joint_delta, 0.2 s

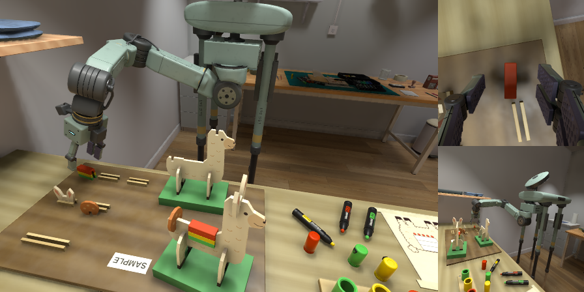R joints 82 112 -90 103 -89 97 118, 645 -323 881, -5 -39 -92, -99 12 0, 62. Torso joints 570. Base. Camera 1071 147 1251, -84 -17 -51, -22 97 5

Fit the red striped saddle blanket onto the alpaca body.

R499497496503496497504471 B500500500
